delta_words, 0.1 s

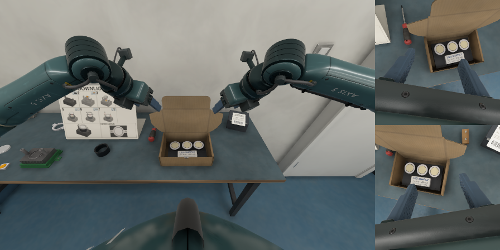R 129 244 369, -22 81 54, 93 0 37, 70. L -133 239 372, 22 80 55, 93 0 -37, 72. Base. Head 0 41. Camera 1374, 0 66 75, 100 0 0

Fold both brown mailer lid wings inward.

R down 22 L down 22 tipaway 0 B500500500 E500499
